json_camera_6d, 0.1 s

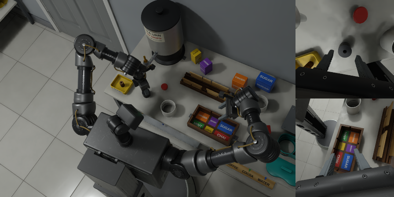R 356 70 1743, -38 38 84, 9 -89 44, 50. L -18 -56 1988, 17 44 88, 41 78 -47, 60. Base. Camera 2540, -17 -45 -88
{"right": {"position": [0.356, 0.070, 1.743], "rotation": [-0.921, -0.242, -0.304, 0.088, -0.893, 0.441], "gripper": 0.050}, "left": {"position": [-0.018, -0.056, 1.988], "rotation": [0.895, -0.442, 0.051, 0.412, 0.779, -0.472], "gripper": 0.060}, "base": [0.000, 0.000, 0.000]}

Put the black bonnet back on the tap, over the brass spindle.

{"right": {"position": [0.356, 0.070, 1.743], "rotation": [-0.922, -0.242, -0.302, 0.089, -0.893, 0.442], "gripper": 0.050}, "left": {"position": [-0.017, -0.052, 1.996], "rotation": [0.895, -0.444, 0.049, 0.412, 0.778, -0.474], "gripper": 0.060}, "base": [0.000, 0.000, 0.000]}
